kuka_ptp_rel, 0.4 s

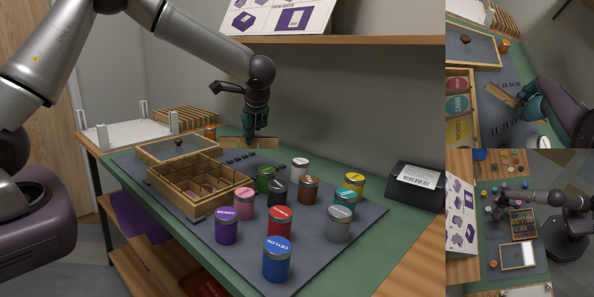R joints -13 44 -39 85 -106 -62 79, 633 -8 121, 3 2 -100, 68 73 3, 1, tips 15 38 124, 21 55 125, 5 54 125, -10 40 66, -21 39 60. Torso joints 603. Base. Camera 93 -549 394, 59 72 -37, 77 -64 -1

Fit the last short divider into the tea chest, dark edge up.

PTP_REL {A1 4.21, A2 -1.07, A3 2.07, A4 0.99, A5 -7.69, A6 -13.04, A7 -18.92}
GRIP(0.5)
